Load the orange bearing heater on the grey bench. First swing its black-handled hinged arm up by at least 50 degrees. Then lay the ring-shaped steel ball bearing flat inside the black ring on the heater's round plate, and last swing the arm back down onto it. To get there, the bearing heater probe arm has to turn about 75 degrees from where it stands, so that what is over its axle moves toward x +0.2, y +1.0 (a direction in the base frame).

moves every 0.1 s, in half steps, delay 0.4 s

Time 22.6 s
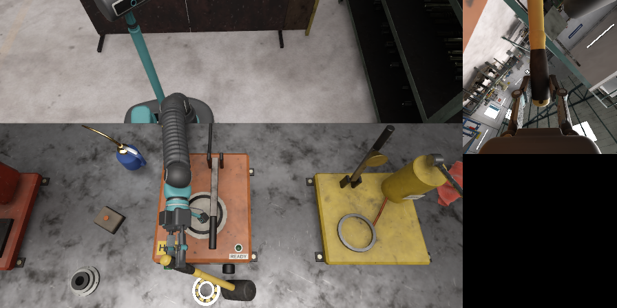C565 R459685261504504400571430500033e438722405

R470506492498498501500
R467504494
R463502496500500504500
R460500495
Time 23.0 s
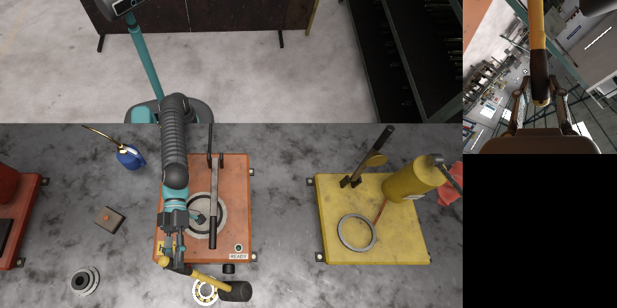C565 R457687260506503400574433502033e437722405

R461500497
R461500497
R462500498
R461500499502502503500
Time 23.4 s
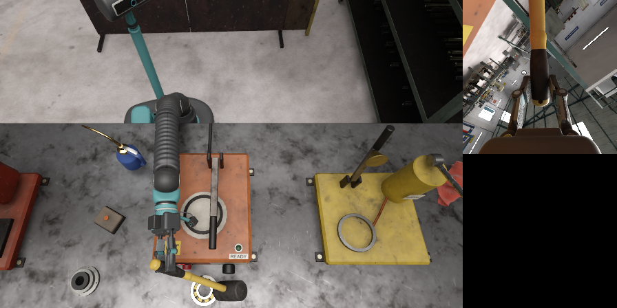C565 R452688258508502400573432504033e434722405

R461502499
R461502499
R462502501
R462500501
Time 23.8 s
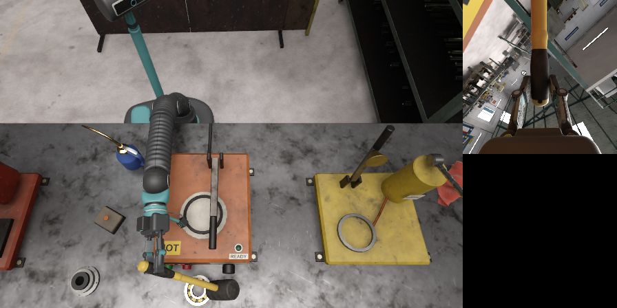C565 R444688258508503400573432504033e431722405

R466500501501504506500
R472502500
R485502502
hold
